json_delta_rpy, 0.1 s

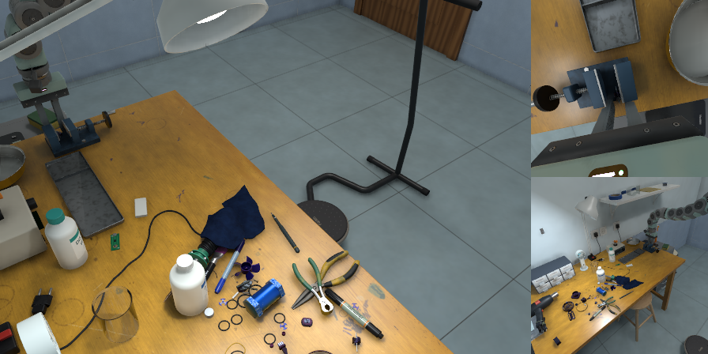R 656 -7 26, 0 0 -100, 100 2 0, 22. Base. Camera 758 1115 749, -42 -61 -67, -83 56 1

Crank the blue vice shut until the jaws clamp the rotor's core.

{"arm": {"position": {"x": -0.2, "y": -0.1, "z": 1.7}}}
